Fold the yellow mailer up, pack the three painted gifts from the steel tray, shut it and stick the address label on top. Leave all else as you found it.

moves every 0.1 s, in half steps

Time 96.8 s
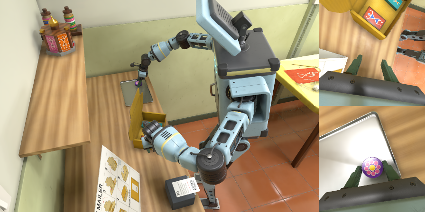C543 R457775610469595496489500599060e541684612 L493744428503597526597491521055e542674359

R500500500500500500497
hold
R500500500500500500497
hold
R500496500e497490501
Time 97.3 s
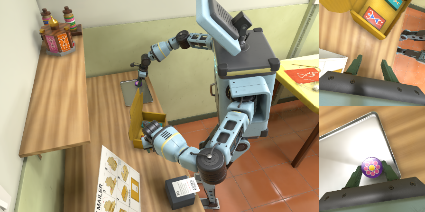C543 R457775610469595496489500599057e541684612 L493744428503597526597491521055e542674359

R500478500
R501458498
R505448491
R509450484
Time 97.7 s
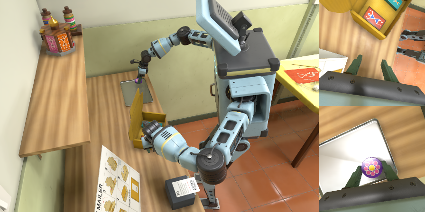C543 R457766608469595497489500599057e542678615 L493744428503597526597491521055e542674359

R508452482
R507456483
R504472489
R502490497
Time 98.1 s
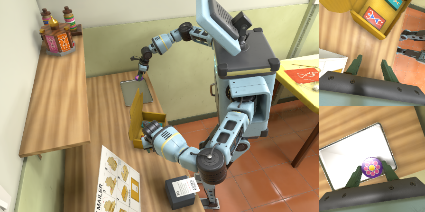C543 R459758606469595497489500599057e545672618 L493744428503597526597491521055e542674359

hold
hold
R518492457500490500500e506482506
R538482416500480500500e510472511
R546478399500476500500e511472509
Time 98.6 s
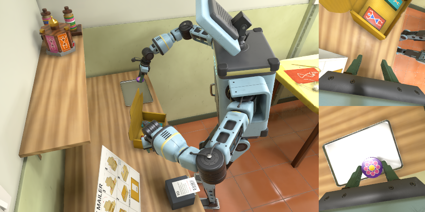C543 R462756597469595494482500598057e546669620 L492744428503597526597491521055e542674359

R546480402500476500500e506480506
R545482404498478499500e500482500
R545482404498478499500
R544478403500476500500
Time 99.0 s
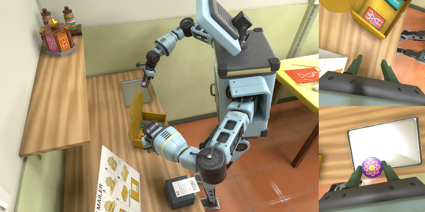C543 R471753578471595490467500595057e547665620 L493744428503597526597491521055e542674359

R545482401500476500500
R544480403500476500500e480486483
R544480405498478499500e474486478
R545482404498478499500e471488474
